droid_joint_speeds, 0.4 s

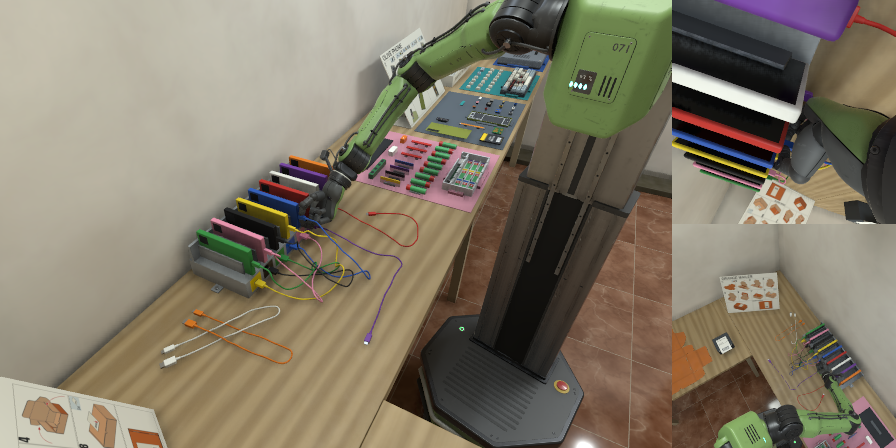R joints -34 53 84 3 -120, 384 -518 93, 99 -10 1, 2 6 -100, 2, tips 17 36 106, 18 60 108, 6 45 62, -10 44 55. Torso joints 824. Base. Camera 978 150 789, -58 -52 -63, -66 75 -2

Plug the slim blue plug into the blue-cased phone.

[-0.15, 0.11, 0.10, 0.00, 0.10, 0.87, -0.001, -0.020, 0.001, -0.003, 0.018, -0.001, 0.000, -0.003, 0.015, 0.000, -0.003, 0.013, 0.000, 0.000, 0.000, 0.000]
